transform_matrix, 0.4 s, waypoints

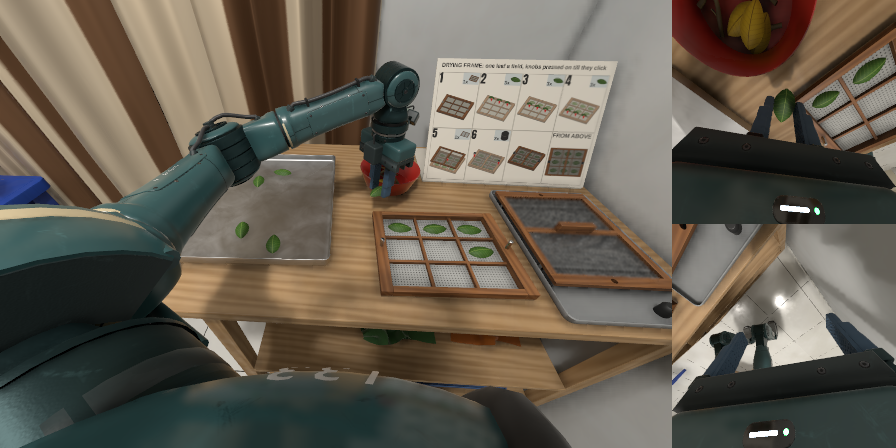R 418 -360 129, 0 0 -100, 0 -100 0, 110. L 547 206 70, -1 0 -100, -41 -91 0, 28. Base. Head 32 44. Camera 99 44 406, 61 38 -70, 53 -85 0
right matrix: 1.000 -0.001 0.000 0.418 -0.001 -1.000 -0.001 -0.360 0.000 0.001 -1.000 0.129; gripper: 0.110
left matrix: 0.913 -0.408 -0.006 0.547 -0.408 -0.913 0.002 0.206 -0.006 0.001 -1.000 0.070; gripper: 0.028
base: 0.000 0.000 0.000
head: 0.558 0.769

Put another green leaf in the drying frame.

right matrix: 1.000 -0.001 0.000 0.418 -0.001 -1.000 0.000 -0.360 0.000 0.000 -1.000 0.129
left matrix: 0.604 -0.797 -0.006 0.511 -0.797 -0.604 0.006 0.087 -0.009 0.001 -1.000 0.069; gripper: 0.024
head: 0.555 0.769
